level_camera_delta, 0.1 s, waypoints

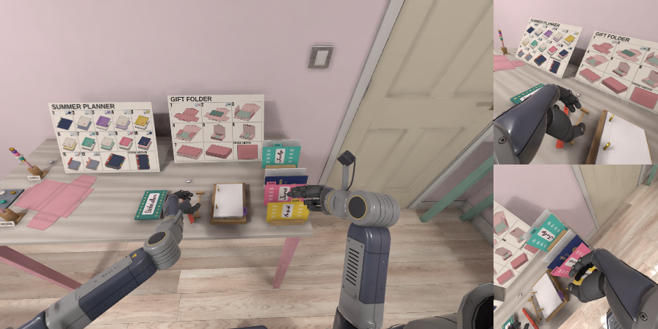R 140 480 362, -79 49 36, 60 54 58, 10, tips 15 34 124, 24 59 125, 6 59 125, -10 40 66, -21 39 59. L -187 582 405, 43 65 63, 75 13 -65, 29, tips 15 -25 124, 24 -69 125, 6 -69 125, -10 -40 66, -21 -39 59. Base. Camera 665, 0 70 71, 100 0 0

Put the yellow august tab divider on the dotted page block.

R545500507513478491499t500500499i500500500m501500500r500500500l500500499 L500500500500500500499t500500500i500500500m500500500r500500500l500500499 B500499500
